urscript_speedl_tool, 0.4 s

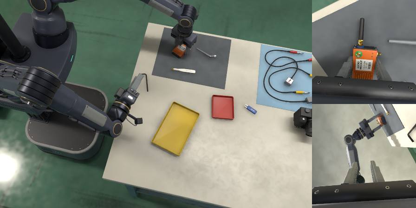R -56 962 556, 43 0 90, -41 89 20, 30. L 139 1118 812, 0 100 0, 78 0 -63, 50. Camera 1133, 1 91 42, 100 -1 0

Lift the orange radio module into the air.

speedl(in_tool([0.000, -0.001, 0.003, 0.00, 0.00, 0.00]), a=5) # right
rq_move(185) # right
speedl(in_tool([0.001, 0.000, -0.015, 0.01, 0.00, 0.00]), a=5) # left
rq_move(164) # left
